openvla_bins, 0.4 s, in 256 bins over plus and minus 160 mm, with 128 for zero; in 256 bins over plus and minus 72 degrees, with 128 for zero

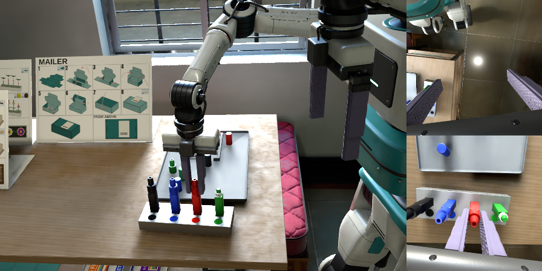R -19 132 1160, 7 86 51, 97 6 -23, 21. L 214 -9 761, 7 86 51, 16 49 -86, 128. Base. Camera 1591, -7 -86 -51

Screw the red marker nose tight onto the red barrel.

128 128 128 128 128 128 66 128 128 128 128 128 128 255 128 128 128
